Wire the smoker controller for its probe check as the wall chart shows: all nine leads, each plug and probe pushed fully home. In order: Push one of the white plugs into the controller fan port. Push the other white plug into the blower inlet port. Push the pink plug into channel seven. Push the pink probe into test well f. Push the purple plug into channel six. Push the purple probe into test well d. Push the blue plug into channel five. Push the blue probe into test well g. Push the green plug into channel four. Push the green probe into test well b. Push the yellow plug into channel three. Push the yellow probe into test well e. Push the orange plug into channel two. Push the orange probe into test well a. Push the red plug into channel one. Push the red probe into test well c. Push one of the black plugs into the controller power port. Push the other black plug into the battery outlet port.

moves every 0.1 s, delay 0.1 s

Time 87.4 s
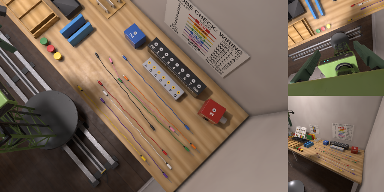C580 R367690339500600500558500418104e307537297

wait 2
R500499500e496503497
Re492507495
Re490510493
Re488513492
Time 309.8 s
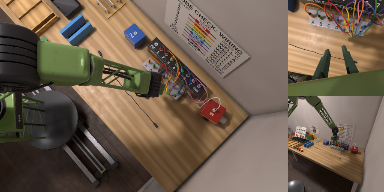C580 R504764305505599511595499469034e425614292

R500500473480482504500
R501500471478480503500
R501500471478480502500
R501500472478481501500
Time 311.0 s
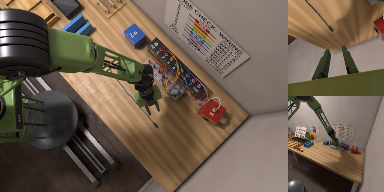C580 R505766273529576442590499544034e428619301

R500515483488488494500
R501518483489488493500
R501525484489488493500
R501531487491489494500
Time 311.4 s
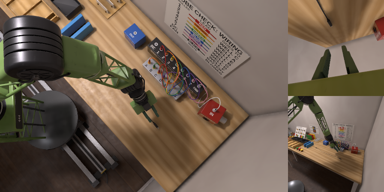C580 R505774265547562437580500559034e435627300

R501533493495493496500
R500530497498497498500
R500523499
R501516499
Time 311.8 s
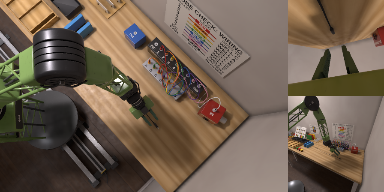C580 R506786263553557438576500565034e444638300

R500508500
R500504500
hold
hold
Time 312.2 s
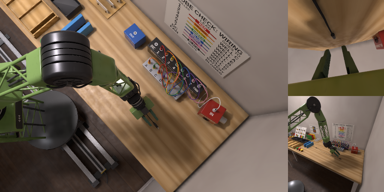C580 R506789263553557438576500565034e445640300

hold
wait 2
R501503499500500500488
R503506497
R506512493
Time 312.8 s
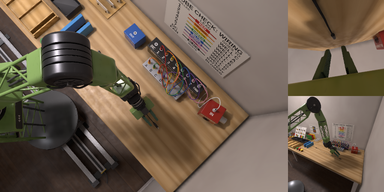C580 R507790263553557438576500565022e446641299

R508518491
R507521492
R504519496
R501515498
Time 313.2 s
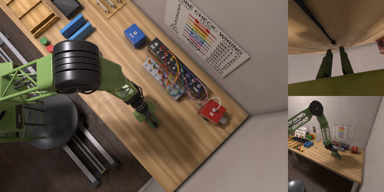C580 R509798259553557437576500565022e451649297

R501511500
R500506500
R500503500499500500478
R500502499
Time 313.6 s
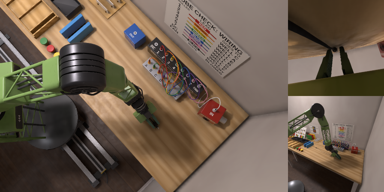C580 R509801259553557437576500565021e453652297

R501502499
hold
hold
hold
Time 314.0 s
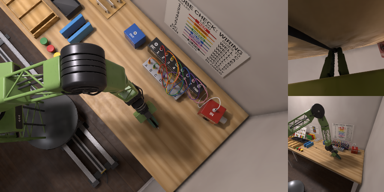C580 R510801259553557437576500565010e453652297

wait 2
R500498499
R500492500
R500479501500501500500
R499468504500503500500
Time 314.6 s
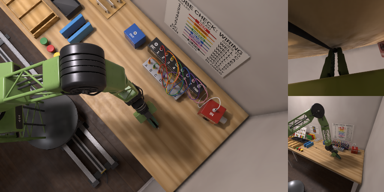C580 R510799259553557437576500564010e451649297

R499460512500508500500
R499458521500513500500
R500461527500517500500
R500467529500519500500
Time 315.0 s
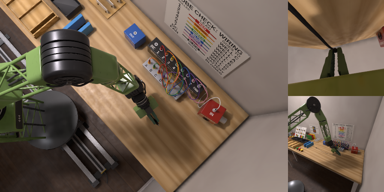C580 R509782265544557430585500553010e442636305

R500472531500519500500
R499471533500521500500
R498469536500522500500
R499470538502523500500
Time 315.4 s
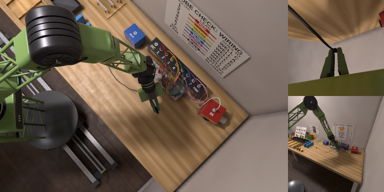C580 R509769279522557421597499526010e437633317

R498472541506525501500
R498475543511527501500
R499483546517528498500
R500492548522529496500
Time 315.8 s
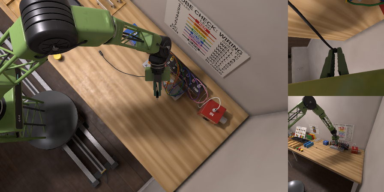C580 R508757298492567426599499488010e435633322

R500498551527530492500
R500502553529531488500
R500501554529532483500
R502501554527533480500
